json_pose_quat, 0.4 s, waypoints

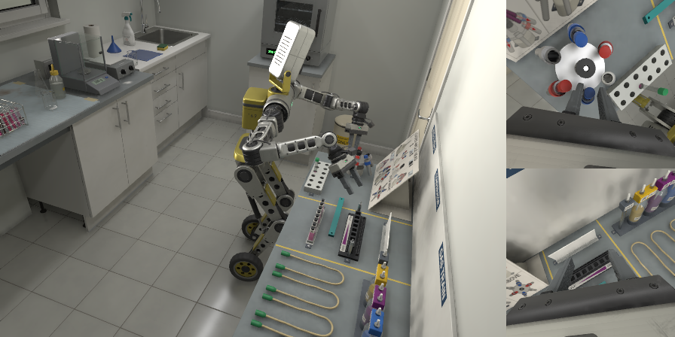R 419 -546 1050, 61 -35 -71, -50 -87 0, 64. L 454 28 912, -3 -35 -93, -86 -47 21, 27. Base. Camera 210 -1793 1886, -12 83 -55, 98 18 6
{"right": {"position": [0.419, -0.546, 1.050], "rotation": [0.099, 0.893, -0.237, 0.369], "gripper": 0.064}, "left": {"position": [0.454, 0.028, 0.912], "rotation": [0.164, 0.854, -0.487, 0.076], "gripper": 0.027}, "base": [0.000, 0.000, 0.000]}

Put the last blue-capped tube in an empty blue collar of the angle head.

{"left": {"position": [0.465, 0.017, 0.957], "rotation": [0.155, 0.868, -0.452, 0.136], "gripper": 0.067}}
